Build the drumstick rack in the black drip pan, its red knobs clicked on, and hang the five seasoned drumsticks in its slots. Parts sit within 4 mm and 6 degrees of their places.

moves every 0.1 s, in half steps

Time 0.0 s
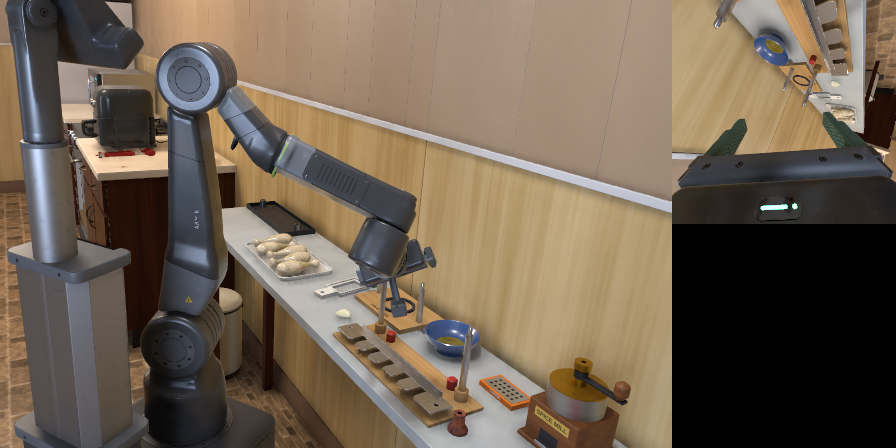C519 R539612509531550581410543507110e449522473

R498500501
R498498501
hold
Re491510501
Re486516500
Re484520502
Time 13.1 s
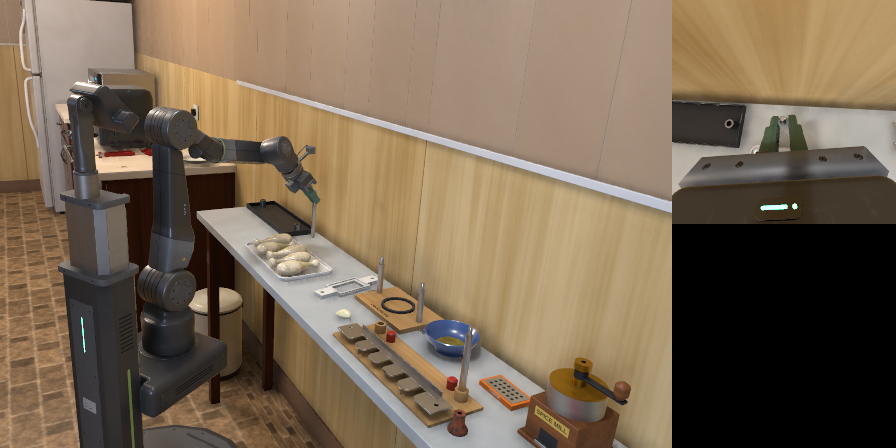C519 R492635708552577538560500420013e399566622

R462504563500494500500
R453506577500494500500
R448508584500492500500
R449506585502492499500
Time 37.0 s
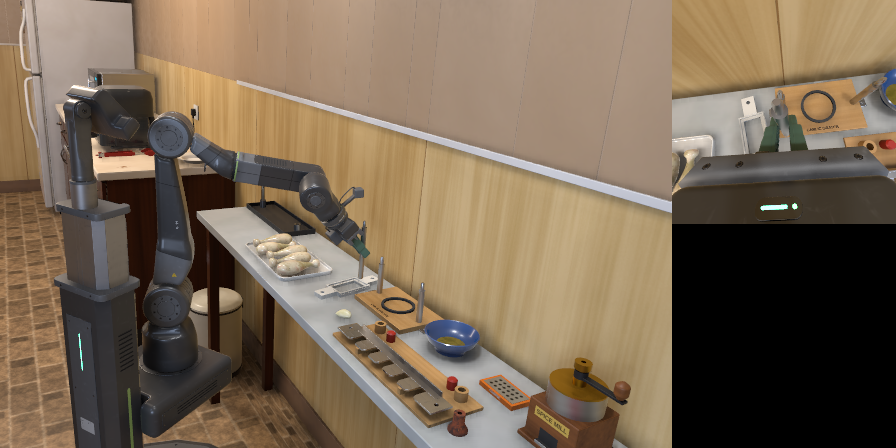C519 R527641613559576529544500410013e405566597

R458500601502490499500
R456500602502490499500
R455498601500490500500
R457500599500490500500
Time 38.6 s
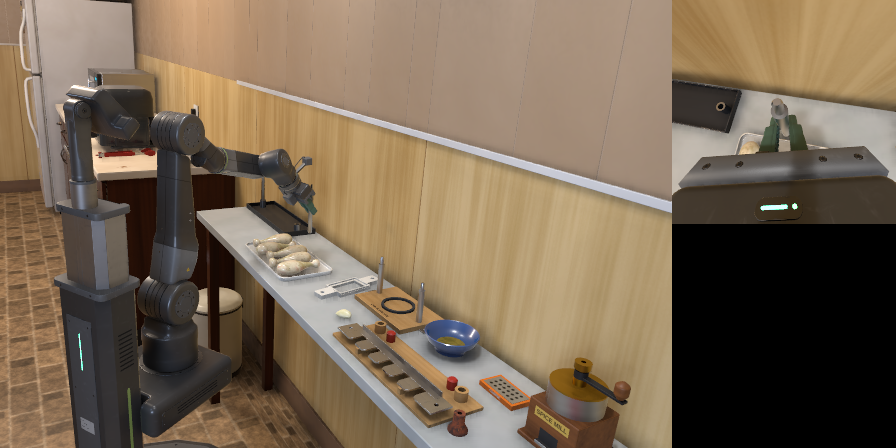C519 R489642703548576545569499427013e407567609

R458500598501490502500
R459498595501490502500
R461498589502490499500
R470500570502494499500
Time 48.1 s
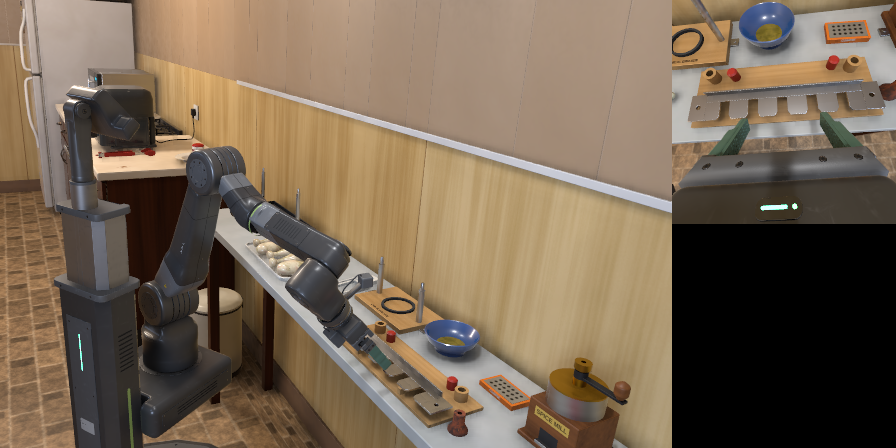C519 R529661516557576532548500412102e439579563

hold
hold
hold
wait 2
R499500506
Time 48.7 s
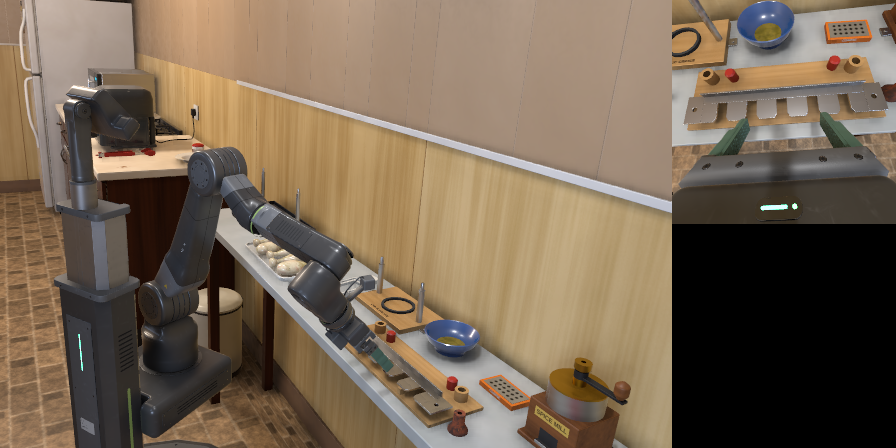C519 R529662516557576531548500412102e439579563

hold
hold
R500498503
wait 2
R509508508
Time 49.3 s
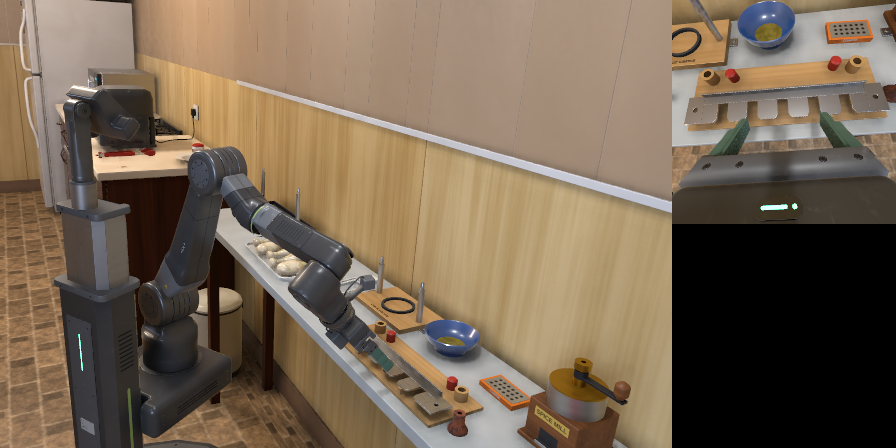C519 R530662517557576531548500412102e439579563

R519520516
R526528518
R526532518
R525530517
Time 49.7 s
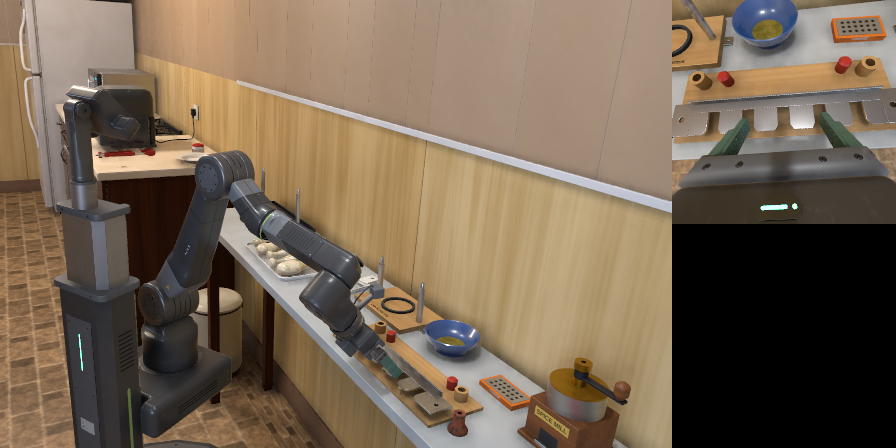C519 R535669521557576531548500412102e443581563

R520524513
R512514509
hold
hold
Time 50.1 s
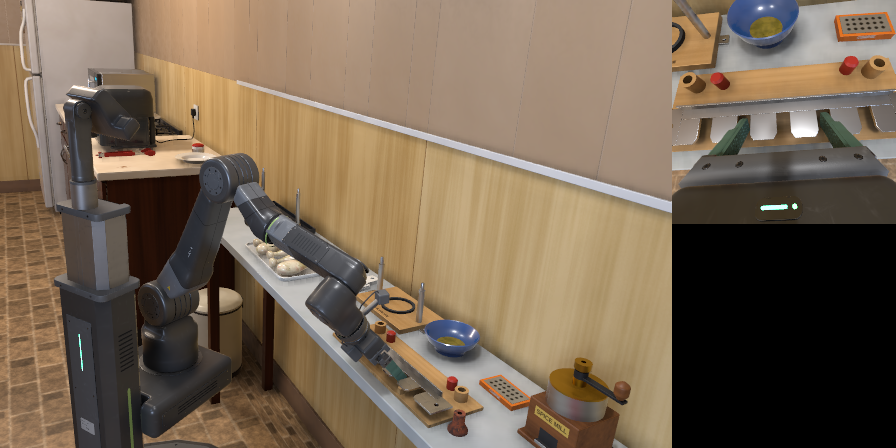C519 R538672522557576531548500412102e446582562

R500498503499500498460
R500498503500500500460
R498498501500500500460
R498500501
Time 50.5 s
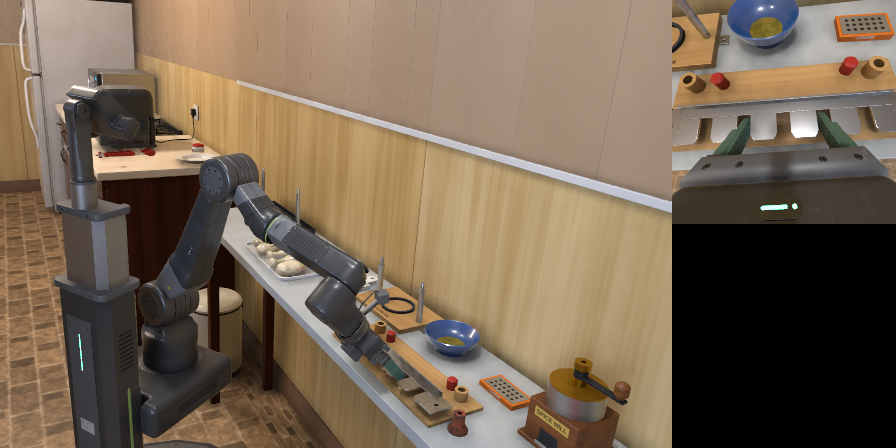C519 R538671522557576531548500412092e446582562

R500500503500500500460
R500500503500500500490
R500500503500500500490
R500500503500500500490
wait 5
R498476501
R498450504
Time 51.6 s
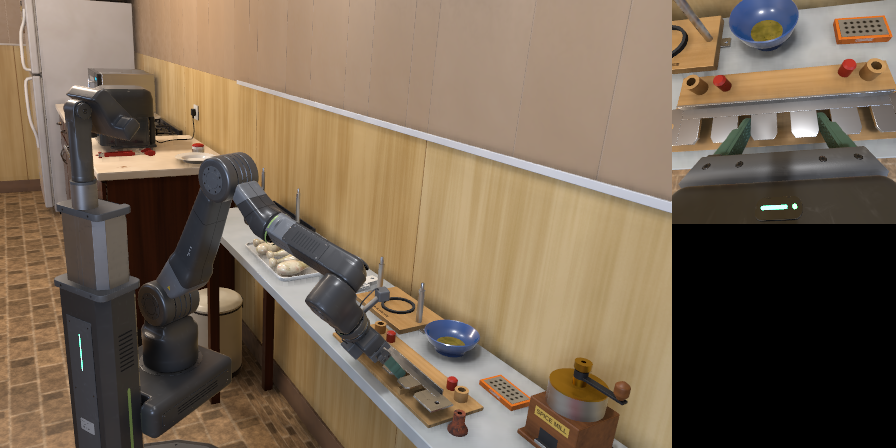C519 R538668522557576531548500412092e445582563

R493432520
R485432541
R477448567
R471470589
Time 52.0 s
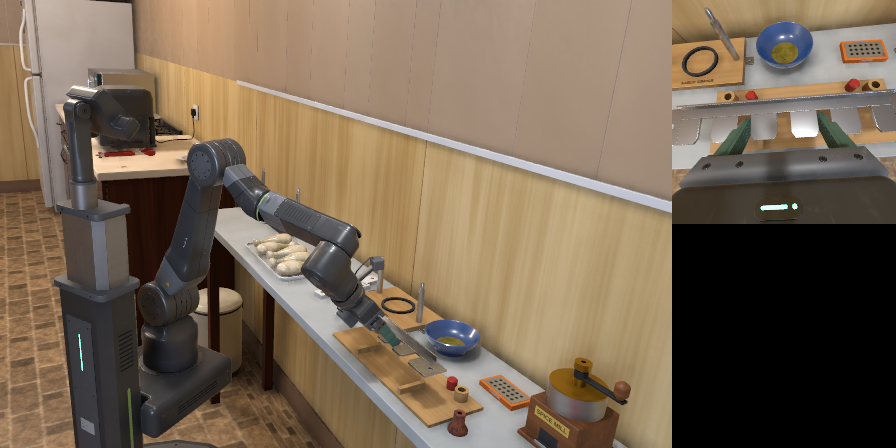C519 R534656533557576531548500412092e437576571

R468480601
R468482604
R466482602
R465484601
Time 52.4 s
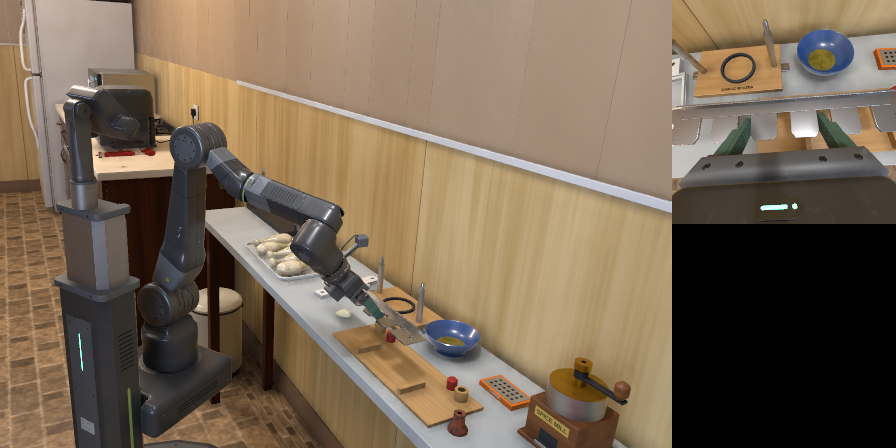C519 R527653555558576531547500412092e424569584

R466484602
R468482601
R468482601
R465482601
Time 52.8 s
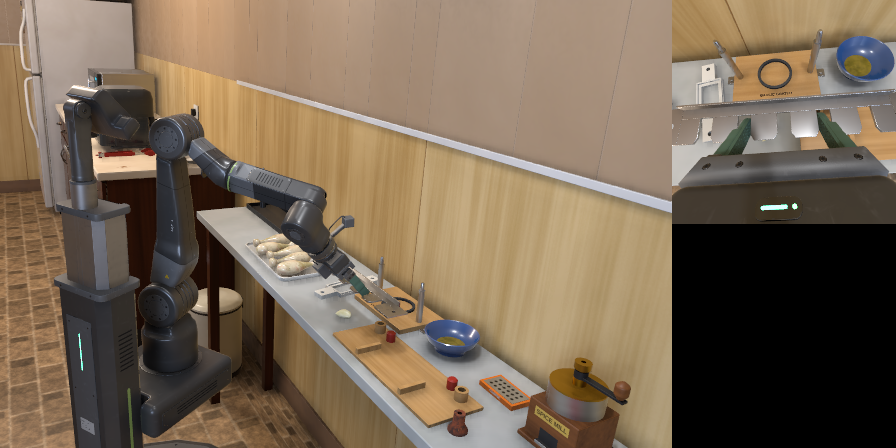C519 R521650575558576531547500412092e410566594

R465482601
R466484602
R466484602
R465482601
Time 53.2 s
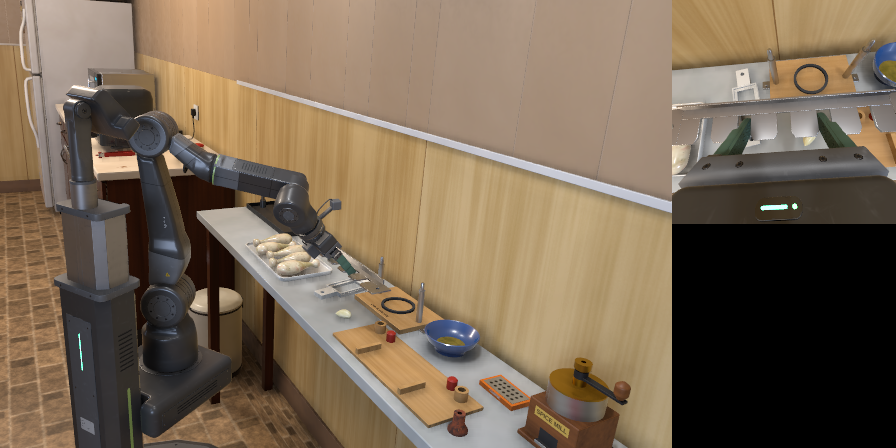C519 R512646600557576531547500412092e395566596

R465482601502500499500
R466484602
R468484601
R467484599
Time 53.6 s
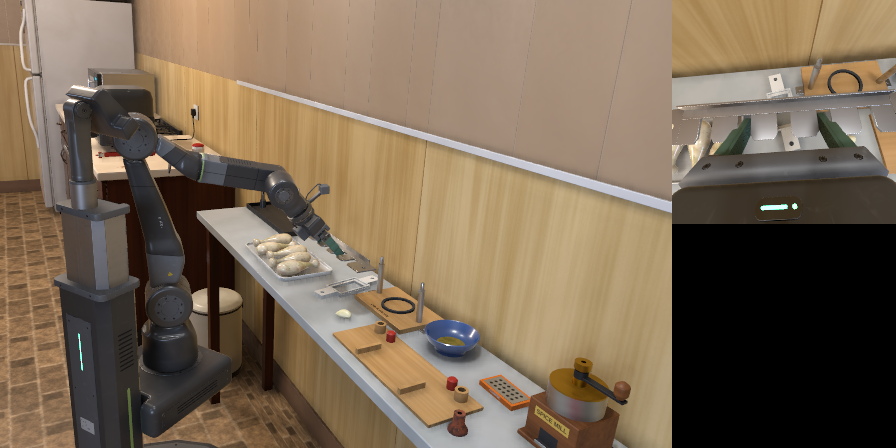C519 R505643623558576530547499412092e385567591

R468484601
R466484602
R466484602
R468484601
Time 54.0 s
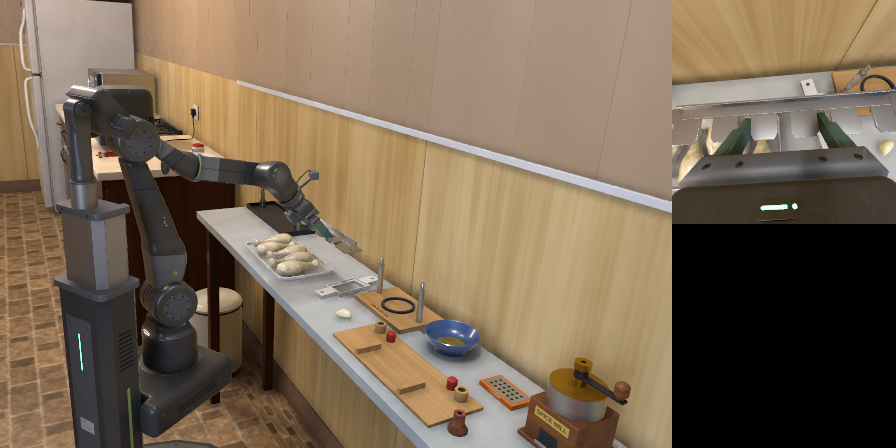C519 R498639645558575530547499412092e386568585

R468484601
R468484601
R470484600
R470486600
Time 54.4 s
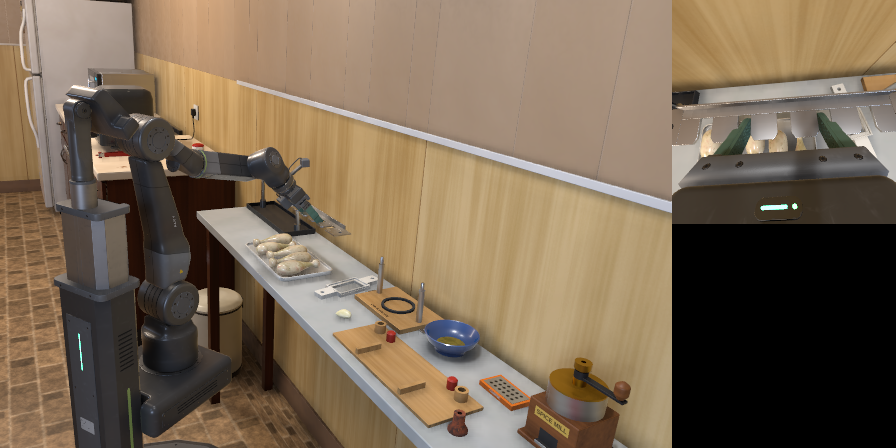C519 R491636668558575531547500412092e393567587

R468486601
R467484599
R468484598
R470484600
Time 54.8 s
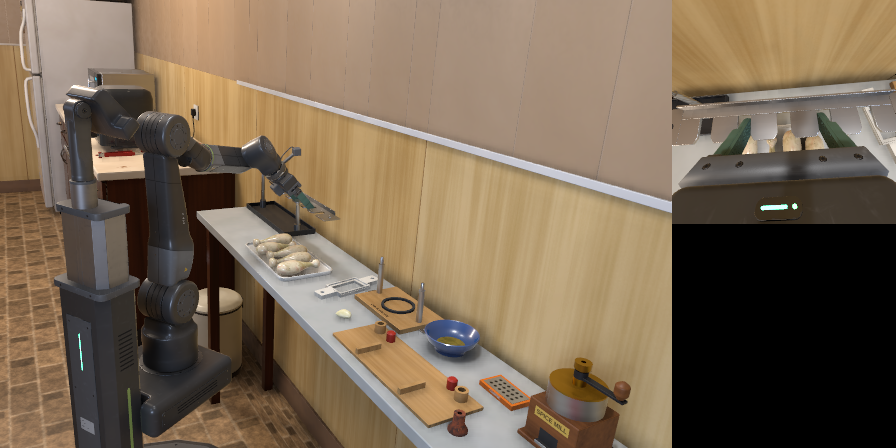C519 R483632690558575531547500412092e400566596

R470486600
R468486601
R467488599
R467490599
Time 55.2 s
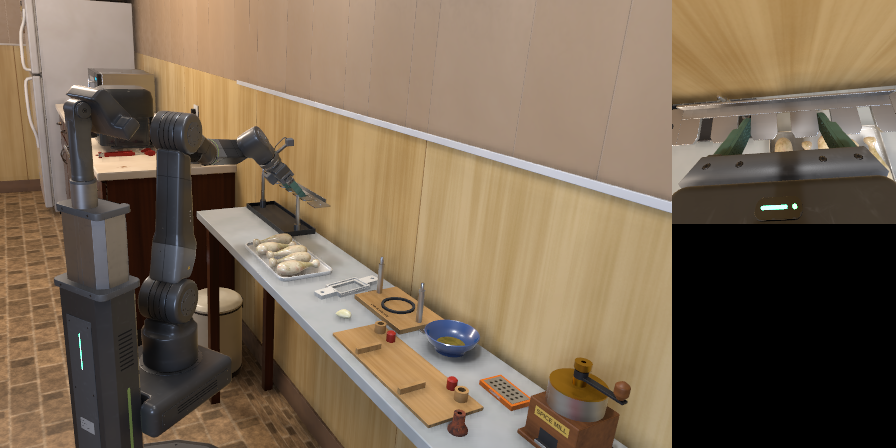C519 R476630713558576530547500412092e405567611

R467492599
R467496599
R468498598
R468498598
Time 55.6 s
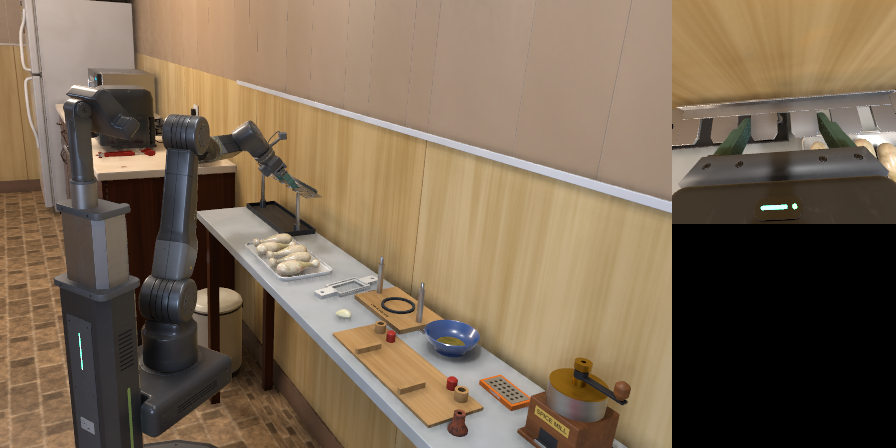C519 R469629736558576530547500412092e407571629

R467498599
R467498599
R467498599
R468496598
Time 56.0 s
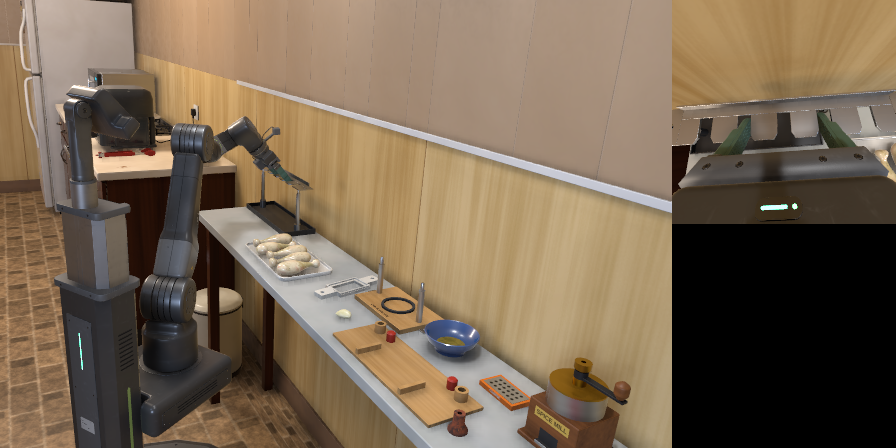C519 R461629759558576530547500412092e406580649

R469496595
R471498589
R477496569
R485496546
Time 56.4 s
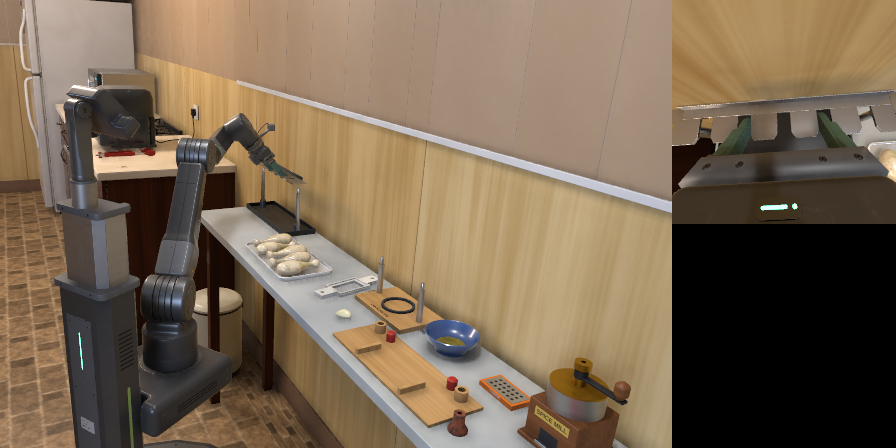C519 R456630777558576530547499412092e404593668

R494494522
hold
hold
hold
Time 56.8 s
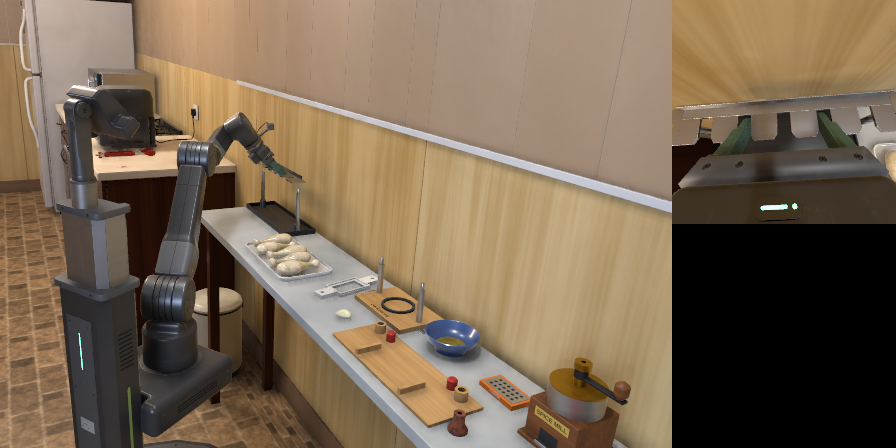C519 R455629779558576531547500412092e404596671

hold
hold
hold
hold
R502496493
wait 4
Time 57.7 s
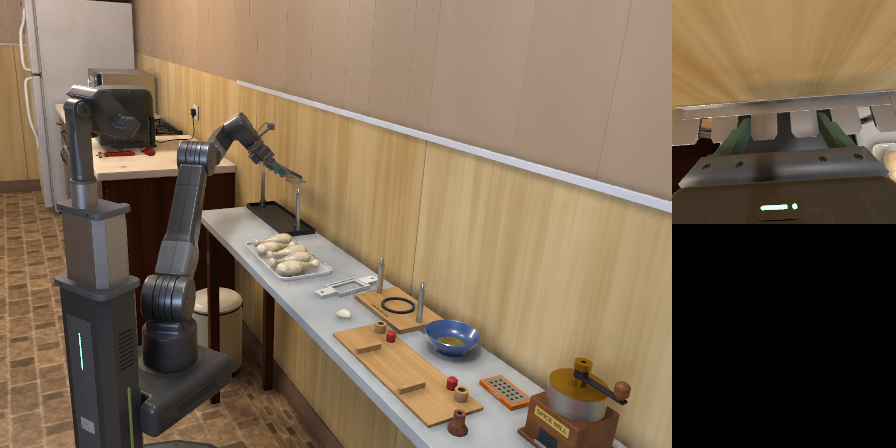C519 R455629778558575531547500412092e404596671

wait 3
R500496497
R500498497
R504506499
R507516500
R507522500
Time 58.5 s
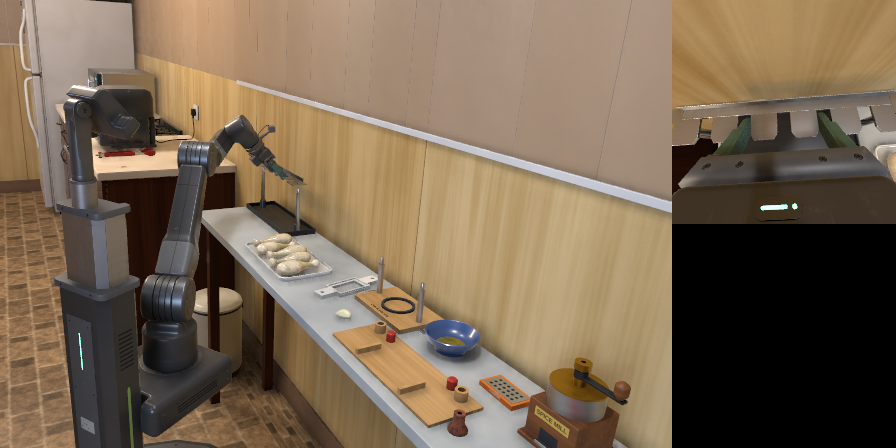C519 R456632779558576531547500412092e404596671

R503522498
R500520497
R499520496
R500520497
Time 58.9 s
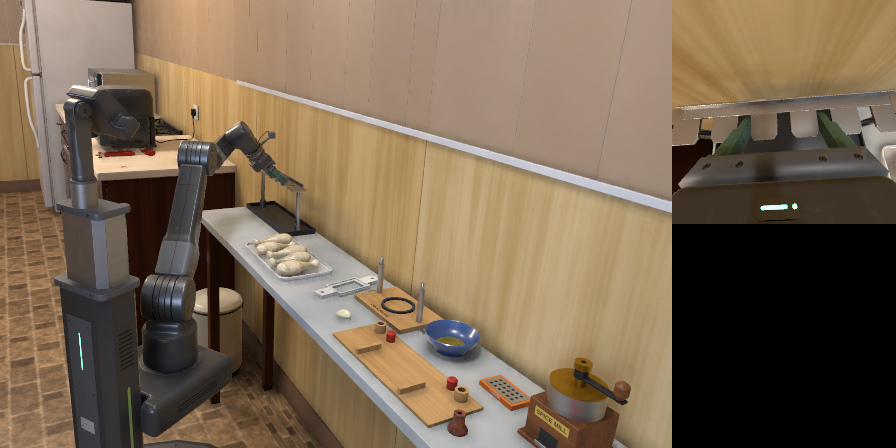C519 R457638779558575531547500412092e404596671

R500518497
R500510497
hold
hold
R500500497500500500510
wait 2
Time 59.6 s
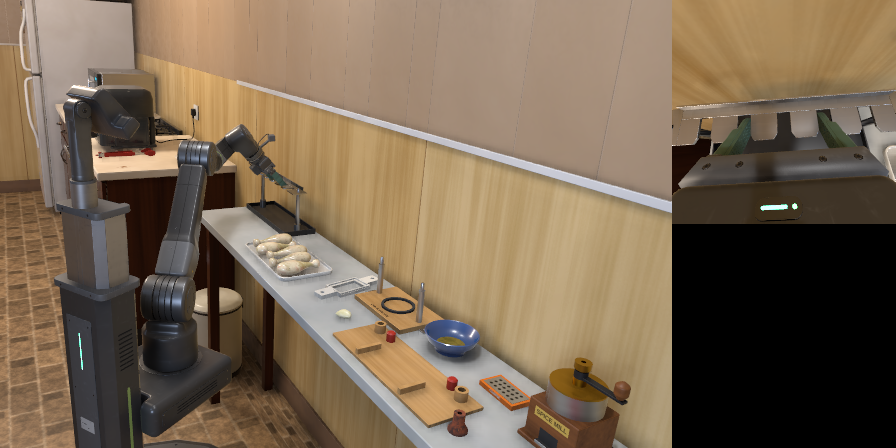C519 R456639779558575531547500412092e404596671

hold
hold
hold
hold
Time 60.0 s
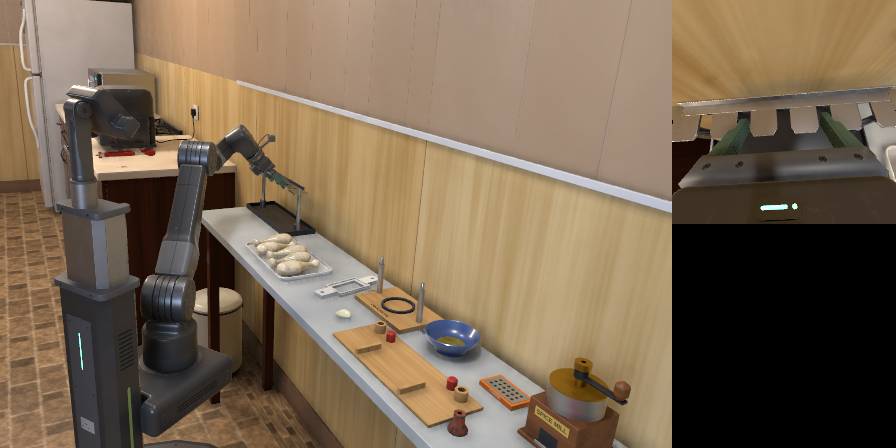C519 R456640779558575531547500412102e404596671

hold
hold
R486480491
R472460479500502500460
R466448461500502500460
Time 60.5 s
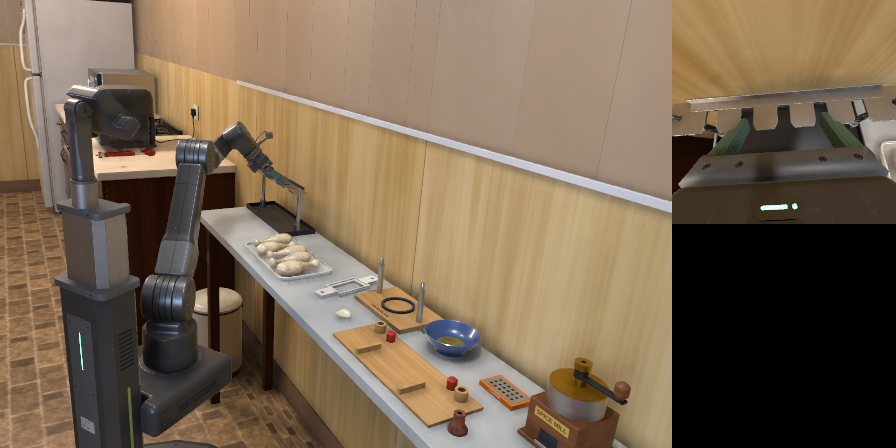C519 R453636777558575531547500412102e403594669

R473452443500504500460
R502472422500508500500
R531496405500512500460
R546508398501514502467
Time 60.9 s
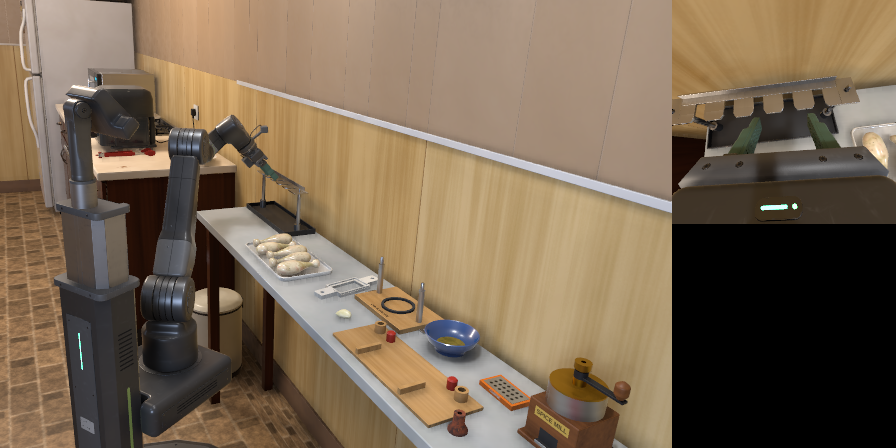C519 R453630761560575528542500409062e402583654

R545510397498514501500
R545510397498514501500
R545510397500514500500
R545510397500514500500
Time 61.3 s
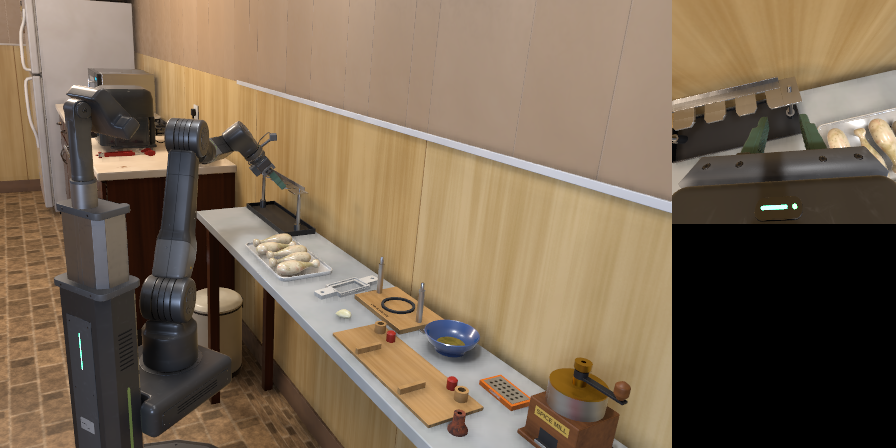C519 R463632738562575521532500405044e405575638

R544510398500514500500
R545508399500514500500
R545508397500514500500
R544510398500514500500
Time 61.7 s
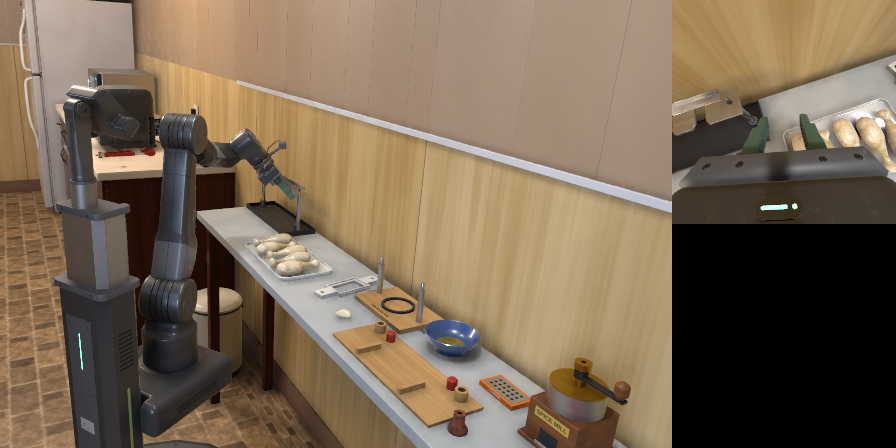C519 R473635716564575515522501402044e406570623

R544510398498514501500
R544510398498514501500
R544510398499514498500
R544510398499514498500
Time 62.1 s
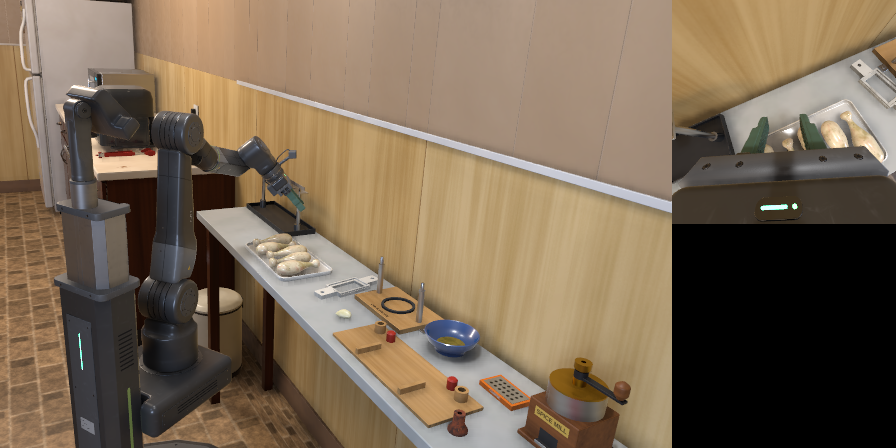C519 R483637693565575508512500401044e405567610

R545510399500514500500
R543510401500514500500
R542510399500514500500
R544510398500514500500
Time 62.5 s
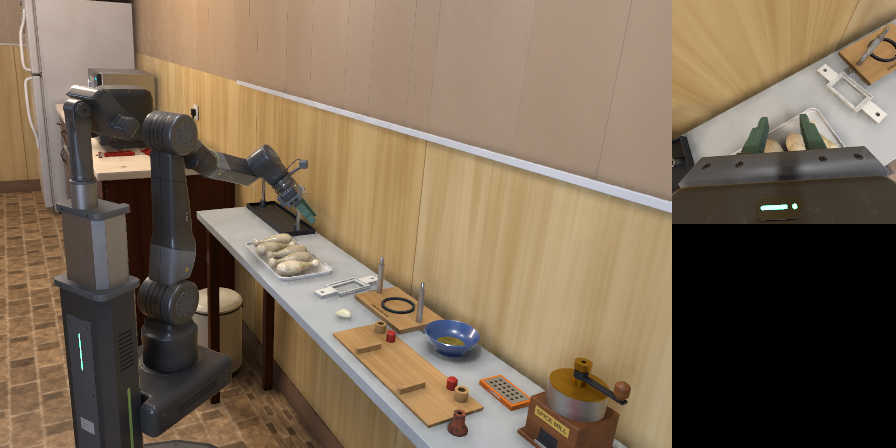C519 R493640670565576502502501400044e403566601

R544510398499514498500
R543510401499514498500
R543510401498514501500
R543510401498514501500
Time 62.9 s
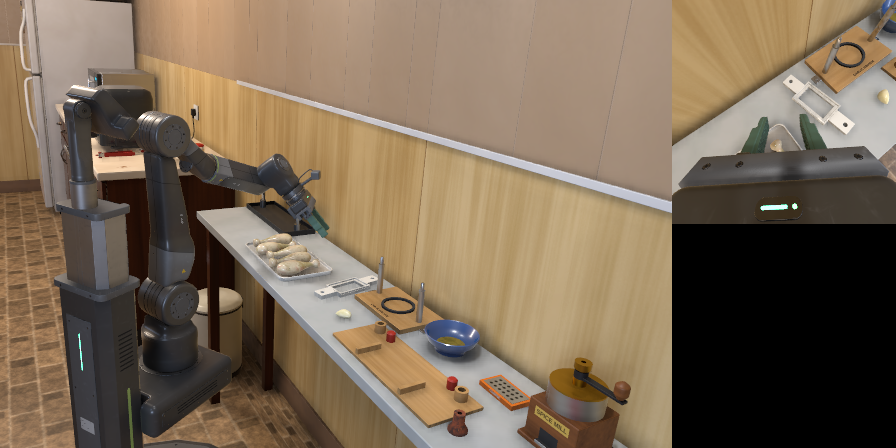C519 R503642648565576495491500400044e400566596

R543510401499512498500
R543510401499512498500
R542510399499514498500
R545510399500514500500
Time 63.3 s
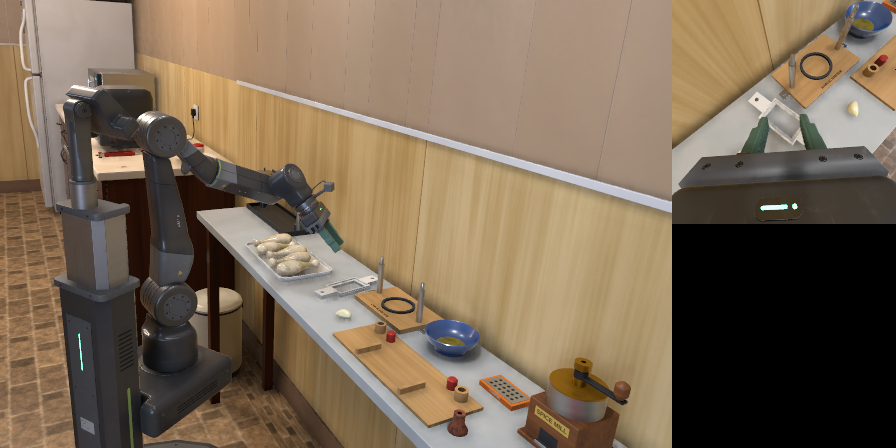C519 R513645625565575488481500402044e399566595

R545510399500514500500
R543510401499514498500
R543510401499514498500
R546508401499514498500
